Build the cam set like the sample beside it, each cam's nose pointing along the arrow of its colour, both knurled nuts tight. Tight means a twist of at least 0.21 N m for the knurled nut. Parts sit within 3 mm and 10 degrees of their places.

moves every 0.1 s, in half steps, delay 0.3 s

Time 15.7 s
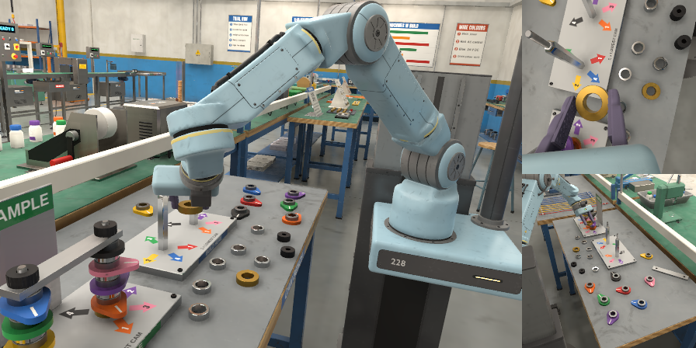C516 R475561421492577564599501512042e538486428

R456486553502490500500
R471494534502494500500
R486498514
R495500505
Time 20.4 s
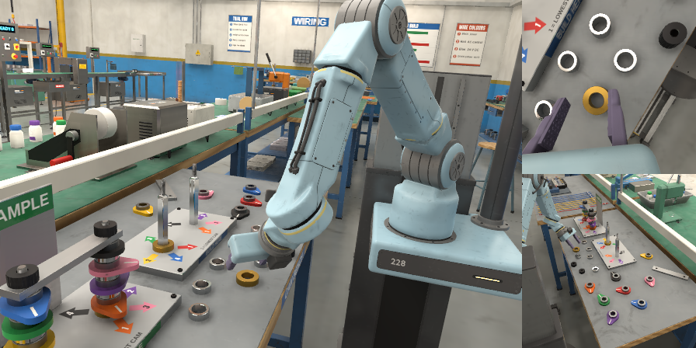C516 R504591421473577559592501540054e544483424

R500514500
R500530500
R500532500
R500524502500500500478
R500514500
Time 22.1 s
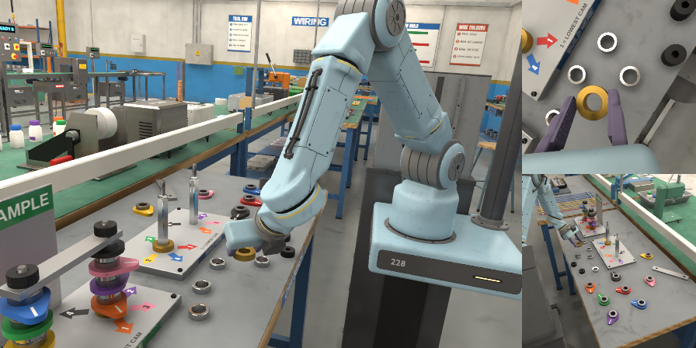C516 R500585428472577558590501543043e545478430

R444438585500492500500
R444440585500492500500
R444444587500494500500
R441450591502494502500
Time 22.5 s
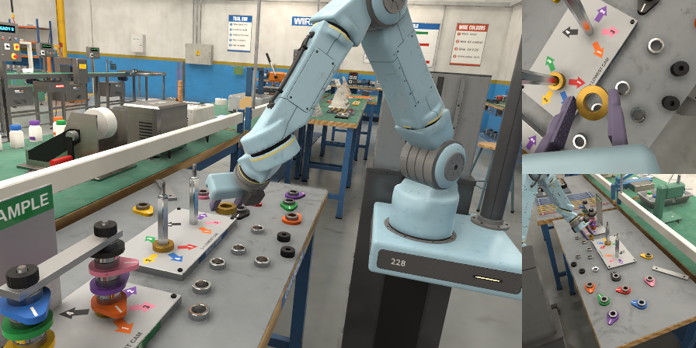C516 R490571443469577556588501547043e548469444

R446462583500494502500
R454472572500494500500
R464484556500496500500
R475494535500496500500
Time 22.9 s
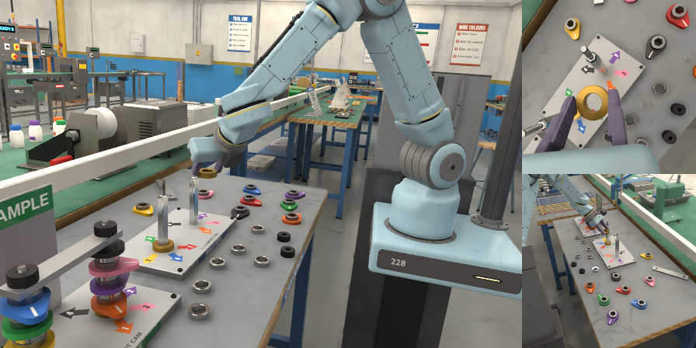C516 R478559462467577555586500552043e550464456

R490498517
hold
hold
hold
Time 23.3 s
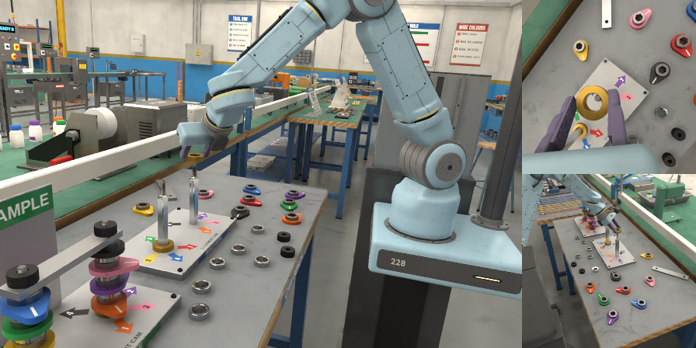C516 R468554476465577554584500555043e548464462

R501520496
R503540496e478514497
R500548498e476518497
R502544500e477518493
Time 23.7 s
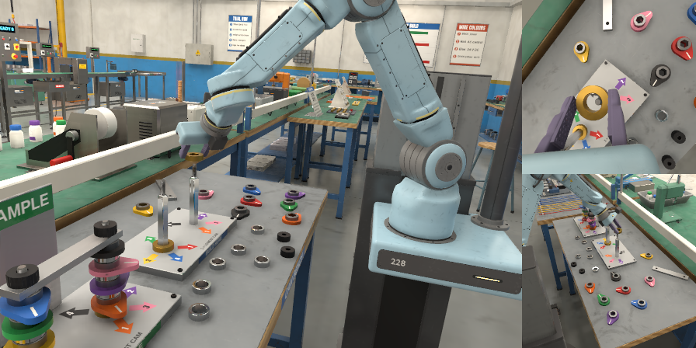C516 R468554477464577553583501555043e548464462

R500534498e483514494
R500526498
R500524500
R500528498
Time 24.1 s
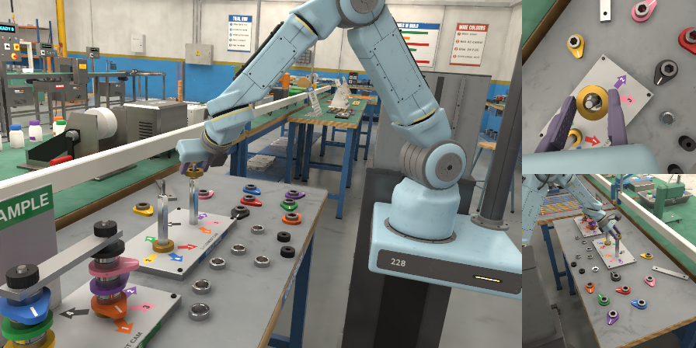C516 R468564477464577553583500556043e543468461

R498548500
R498568500
R498580500
R500576498
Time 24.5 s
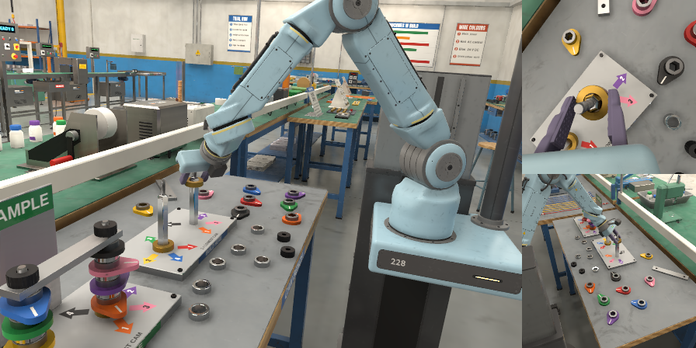C516 R468570477464577553583500555042e540470460

R500566498
R500554498e471536490
R500536500
R500524500500500500511
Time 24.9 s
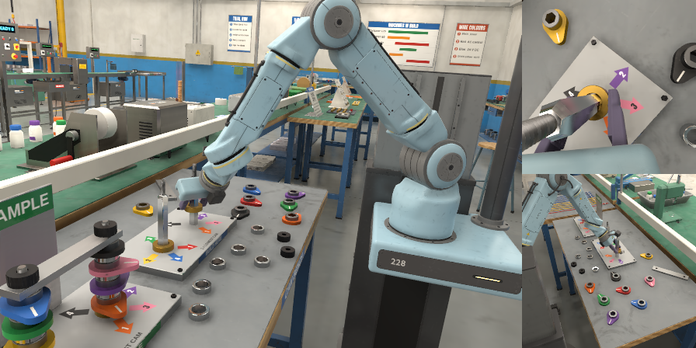C516 R468587477464577553583500555042e531479455

R502510500
R504504503
hold
hold
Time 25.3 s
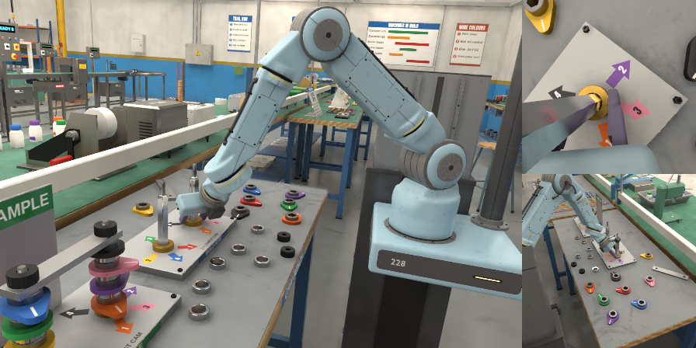C516 R468594477464577553583500555045e527485453

hold
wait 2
R510488483500508500500
R525476465500516500500
R549458454500526500500
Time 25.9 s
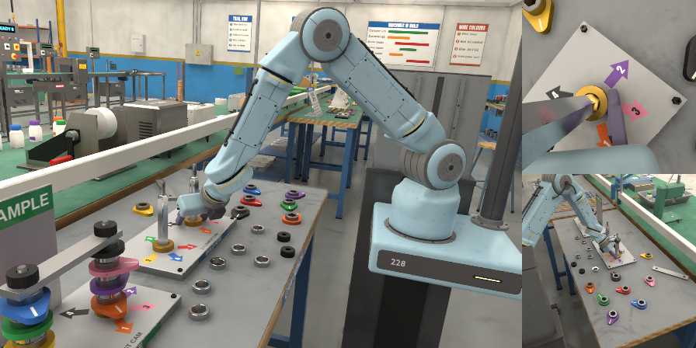C516 R468594477464577553583500555054e527485453

R568444461500534500500
R579450511500540500500
R578466565500542500500
R563484603500546500500
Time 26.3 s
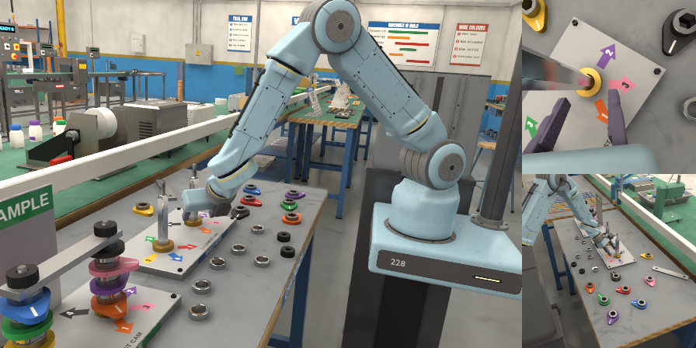C516 R476588470473577558591501542054e531481451

R547498611500546500492e490494555
R537508616500546498500e479504562
R531510613500544498500e478510560
R531512613502544500500e478516560
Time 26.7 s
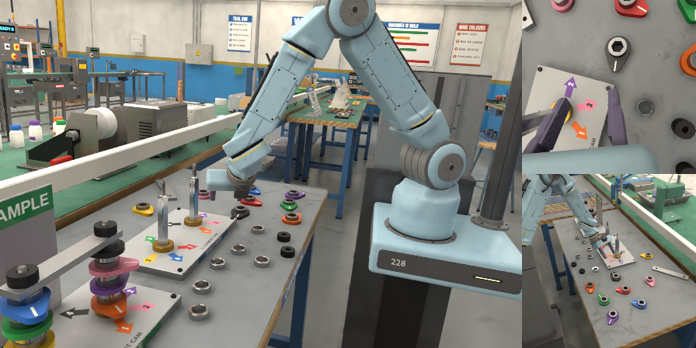C516 R491581485492577563599501511054e537474455

R530514609502544500500
R527518599500540500500
R521520582500534500500
R515522554500524500500
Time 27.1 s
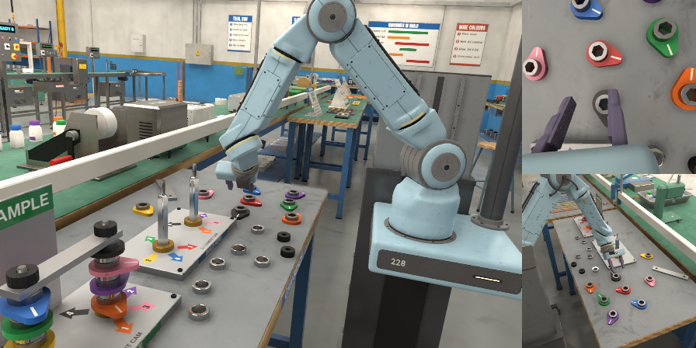C516 R497583506511577563598501482046e533475469

R508522531500516500500
R504514513
hold
R500500500
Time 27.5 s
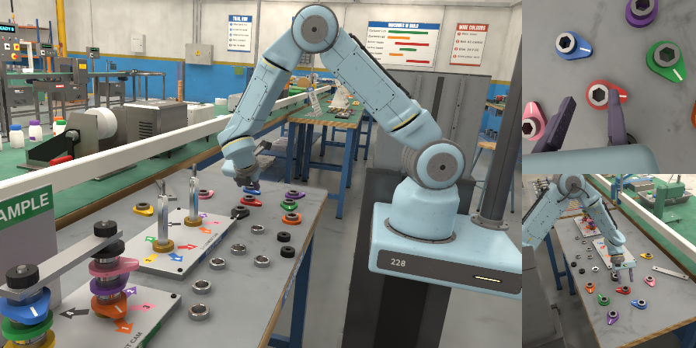C516 R502588525528577558590500456046e528480479

hold
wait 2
R500514498
R501528496
R501532496
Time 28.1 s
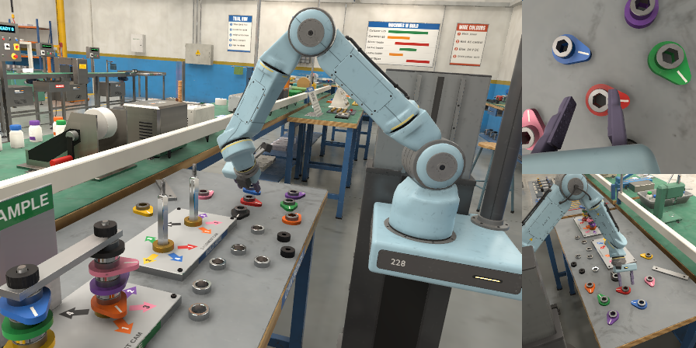C516 R502590526529577557589500454046e527482481

R500524498500500500478
R500514500
R500506500
R500502500
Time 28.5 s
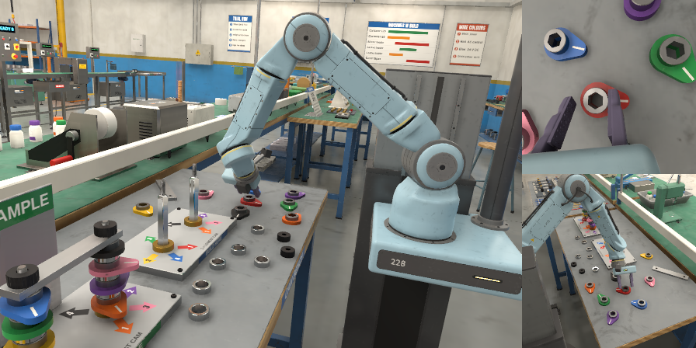C516 R502594526529577557589500454046e524485480

hold
hold
hold
hold
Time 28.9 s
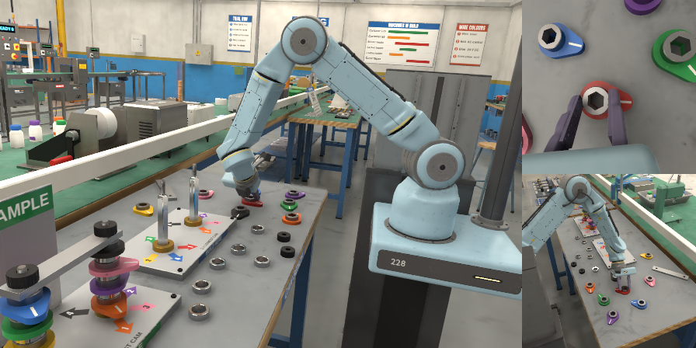C516 R502596526529577557589500455034e523486480

R500480500500498500500
R500454498500494500500
R495422491500488500500
R488406482500482500500
R481398465500476500500
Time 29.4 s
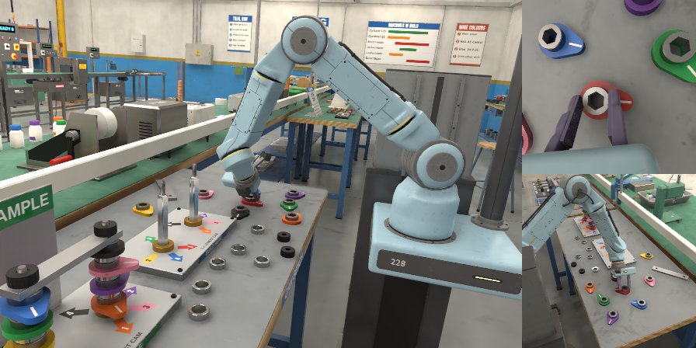C516 R502596525529577557589500455034e524485480

R473402450500474500500e564442476
R465414433500474500500e552456475
R458426422500474500500e541470469
R454440411500474500500
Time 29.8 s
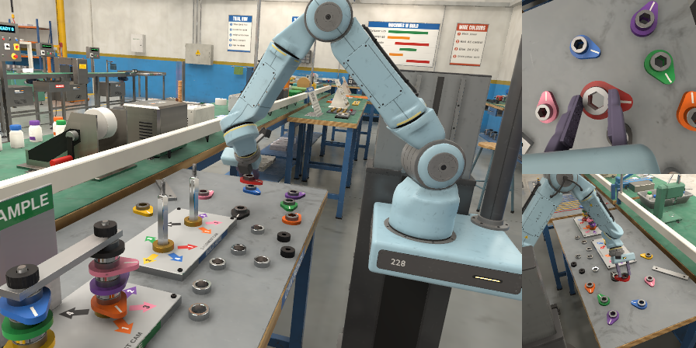C516 R500576521520577561595501467034e536472476

R448452406500476500500
R449462404500476500500
R449470402500474500500
R445474400500472500500
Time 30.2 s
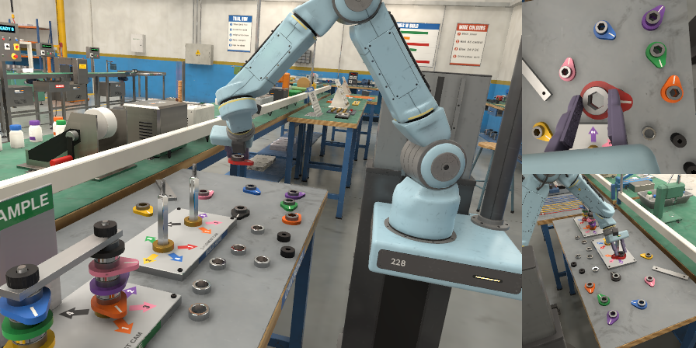C516 R491559505508577564599501487034e546465470

R445478400502474500500
R447482402500474500500
R446484396500474500500e482520467
R443488397500474500500
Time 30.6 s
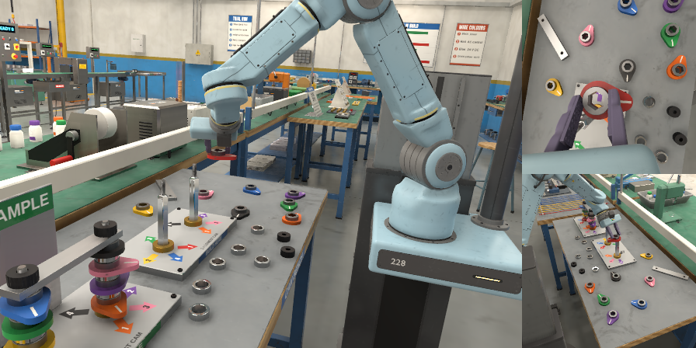C516 R480552483495577564600501507034e546465461

R445496400500474500500
R452506409500476500500
R458512424500480502500
R469516445500486502500
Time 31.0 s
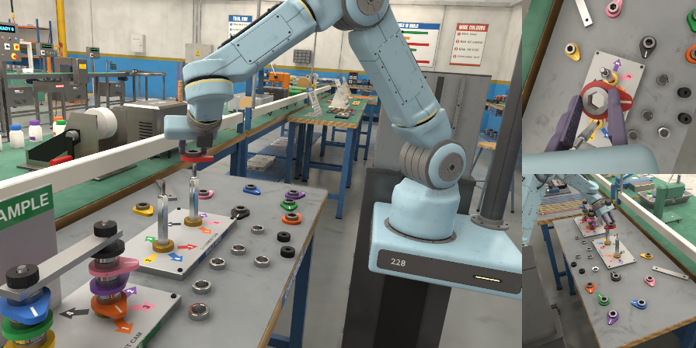C516 R467548461483576562597500526034e542470453

R481514465500490500500
R490508485
hold
hold
